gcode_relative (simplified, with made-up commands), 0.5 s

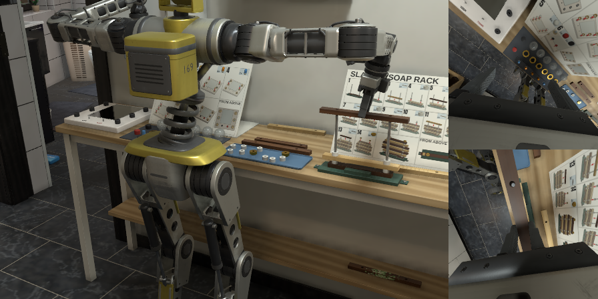R 285 -465 206, 1 21 -98, 100 -2 0, 23. L 320 380 315, 0 0 -100, 48 -88 0, 110. Base. Camera -1189 -851 670, 80 47 -36, 50 -87 -4

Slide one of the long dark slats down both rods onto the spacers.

T1 G91 G1 X0.2 Y-0.2 Z-43.4 A0.0 B0.0 C0.0 S11.9
